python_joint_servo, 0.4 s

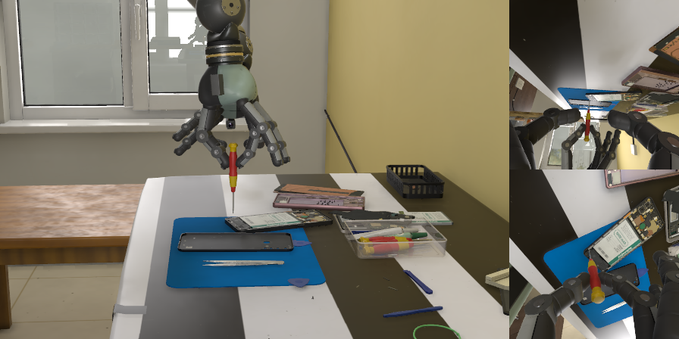R joints 96 -19 -119 99 -67 1 -136, 340 98 806, 7 -13 -99, 95 -30 11, 5, tips 0 -12 144, 23 78 145, 0 11 146, -23 78 145. L joints 74 81 -116 112 -31 24 -64, 347 270 788, 0 -71 -71, 100 0 0, 29, tips 0 24 129, 23 -102 129, 0 -23 131, -23 -103 129. Torso joints 726. Base. Camera 322 -1054 1051, 4 97 -22, 100 -4 0
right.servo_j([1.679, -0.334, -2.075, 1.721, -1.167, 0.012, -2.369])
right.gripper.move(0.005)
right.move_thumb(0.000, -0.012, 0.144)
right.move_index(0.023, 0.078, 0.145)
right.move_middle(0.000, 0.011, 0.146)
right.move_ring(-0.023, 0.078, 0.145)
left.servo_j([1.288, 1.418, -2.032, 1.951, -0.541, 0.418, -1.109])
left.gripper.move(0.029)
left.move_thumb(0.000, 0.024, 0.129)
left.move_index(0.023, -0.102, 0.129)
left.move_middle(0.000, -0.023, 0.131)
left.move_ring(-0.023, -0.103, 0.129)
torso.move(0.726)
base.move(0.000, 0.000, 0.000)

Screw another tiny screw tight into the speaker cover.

right.servo_j([1.655, -0.319, -2.071, 1.756, -1.177, -0.079, -2.753])
right.gripper.move(0.000)
right.move_thumb(0.000, 0.006, 0.135)
right.move_middle(0.000, -0.019, 0.129)
left.servo_j([1.289, 1.407, -2.050, 1.938, -0.523, 0.420, -1.112])
left.move_index(0.023, -0.102, 0.130)
torso.move(0.731)
